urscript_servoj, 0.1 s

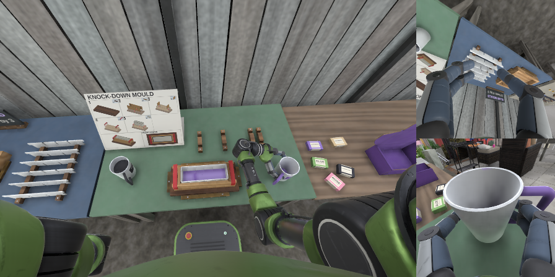R joints -5 2 78 -74 -91 -156, 380 -390 910, -61 -71 -35, -76 65 0, 77, tips 0 -47 145, 12 47 147, -12 47 147. L joints 84 14 133 -7 -102 -142, 162 666 1158, 33 17 -93, -47 88 0, 39, tips 0 29 145, 12 -28 147, -12 -27 147. Torso joints 714. Base. Camera 100 -3 1704, 51 -3 -86, -7 -100 0
servoj([-0.0924, 0.0390, 1.3628, -1.2951, -1.5951, -2.7207]) # right
rq_move(100) # right
set_thumb([0.000, -0.047, 0.145]) # right
set_index([0.012, 0.047, 0.147]) # right
set_middle([-0.012, 0.047, 0.147]) # right
servoj([1.4584, 0.2374, 2.3227, -0.1281, -1.7871, -2.4733]) # left
rq_move(175) # left
set_thumb([0.000, 0.029, 0.145]) # left
set_index([0.012, -0.028, 0.147]) # left
set_middle([-0.012, -0.027, 0.147]) # left
set_torso([0.714])
set_base([0.000, 0.000, 0.0000])

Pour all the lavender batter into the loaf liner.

servoj([-0.0919, 0.0403, 1.3616, -1.2948, -1.5949, -2.7209]) # right
rq_move(130) # right
set_thumb([0.000, -0.026, 0.143]) # right
set_index([0.012, 0.029, 0.146]) # right
set_middle([-0.012, 0.030, 0.146]) # right
rq_move(174) # left
set_index([0.012, -0.028, 0.146]) # left
set_middle([-0.012, -0.028, 0.147]) # left
set_base([0.000, 0.000, 0.0001])
